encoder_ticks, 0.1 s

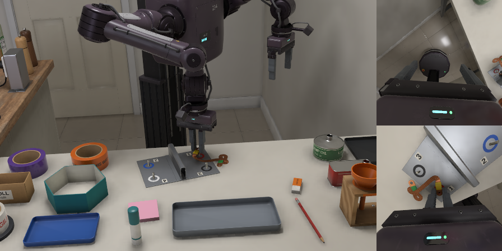R joints -4 107 -9 123 -69 7 23, 345 -400 39, 0 0 -100, -98 -20 0, 15. L joints 119 5 -100 89 -84 29 173, 442 -41 188, 0 0 -100, 0 -100 0, 110. Torso joints 687. Camera 1049 -1385 723, -53 72 -45, 81 58 -5
1997,3271,1944,3453,1264,2125,2304,15,3404,2110,914,3063,1097,2377,4015,110,687

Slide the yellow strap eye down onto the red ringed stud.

1997,3271,1945,3453,1264,2125,2305,0,3404,2110,914,3063,1097,2377,4015,110,687
